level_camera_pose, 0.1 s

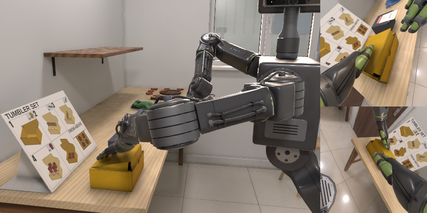R 78 387 1023, 6 100 2, -92 6 -38, 30, tips 56 103 74, 27 144 97, 5 153 102, -17 142 101, -40 123 85. L -117 442 896, 4 100 6, 60 3 -80, 31, tips 56 -104 74, 27 -144 96, 4 -154 101, -18 -145 97, -40 -123 85. Base. Camera 507, 0 24 97, 100 -1 0
R520597506506600502408506462030t500500500i500500500m500500500r500500500l500500500 L471610474504600506560503420031t500500500i500500500m500500500r500500500l500500500 B500500500

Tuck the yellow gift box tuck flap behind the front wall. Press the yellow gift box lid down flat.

R520597506506600502408506462048t519453530i498478519m501480515r502450516l503475513 L471612473505600504560500420029i500499496m501503503l500501501
